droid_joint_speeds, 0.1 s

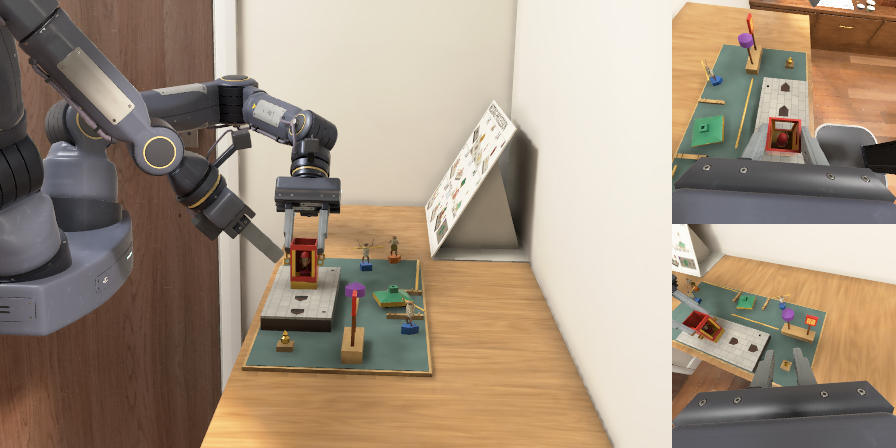R joints 39 15 29 131 139 4 -3, 461 -215 165, 64 29 -71, 42 -91 0, 26. L joints 40 73 71 97 122 -53 -47, 490 25 103, 0 -68 -74, -100 0 0, 44. Torso joints 521. Base. Camera 627 -1510 550, -5 96 -26, 100 6 1

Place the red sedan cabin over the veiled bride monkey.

[0.00, 0.00, 0.00, 0.00, 0.00, 0.00, 0.00, 0.76, -0.02, 0.03, -0.01, -0.02, -0.01, 0.01, 0.00, 0.47, 0.000, 0.000, 0.000, 0.00]
